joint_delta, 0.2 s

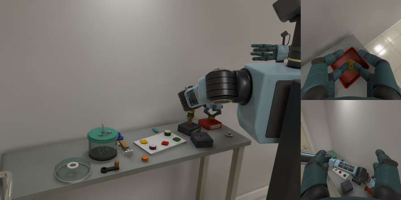R joints 36 42 -11 136 87 -54 86, 420 -50 477, 40 91 -7, 92 -40 2, 112, tips 19 -66 131, 19 66 131, -19 66 131, -19 -66 131. L joints 61 9 -70 60 -144 54 -53, 676 9 87, 60 -19 -78, -30 -95 0, 32, tips 19 24 131, 19 -24 131, -19 -12 131, -19 13 131. Torso joints 776. Base. Camera -729 581 648, 94 -14 -33, -13 -99 5

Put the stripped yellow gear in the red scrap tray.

R500500500500501500499500 L498500500488502485494499t500500500i500500500m500509496r500491497
